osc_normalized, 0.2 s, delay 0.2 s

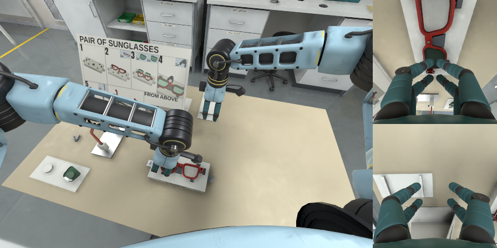R 495 -169 76, 0 0 -100, -92 40 0, 52, tips 19 -34 131, 19 34 131, -19 34 131, -19 -34 131. L 330 27 48, 12 22 -97, -92 40 -2, 3, tips 18 10 130, 19 -9 130, -19 -10 130, -19 11 131. Base. Camera 124 -12 535, 57 -9 -81, -16 -99 0

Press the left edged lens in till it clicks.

[-0.001, 0.002, 0.001, 0.000, 0.000, 0.000, 0.06, 0.000, 0.000, 0.000, 0.000, 0.000, 0.000, 0.000, 0.000, 0.000, 0.000, 0.000, 0.000, 0.000, 0.001, -0.008, 0.000, 0.000, 0.000, 1.00, 0.005, -0.044, -0.027, 0.000, 0.062, -0.039, 0.000, 0.061, -0.039, 0.000, -0.060, -0.039, 0.000, 0.000, 0.000]
